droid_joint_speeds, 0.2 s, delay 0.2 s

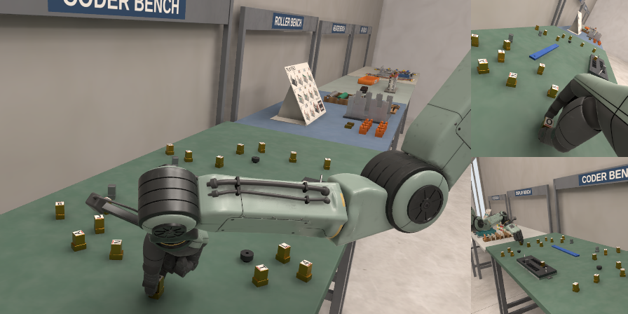R joints -39 27 70 -41 -108 121, 596 224 892, 24 -4 -97, 5 -100 5, 5, tips 20 39 149, 21 74 150, 8 52 89, -14 49 79. Torso joints 732. Base. Camera 290 787 1323, 30 -90 -31, -93 -35 9

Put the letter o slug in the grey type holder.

[0.00, 0.00, 0.14, -0.03, -0.11, -0.10, 1.00, 0.001, 0.017, -0.007, 0.000, -0.013, -0.006, 0.000, 0.001, -0.010, 0.000, 0.000, -0.010, 0.000, 0.000, 0.000, 0.00]
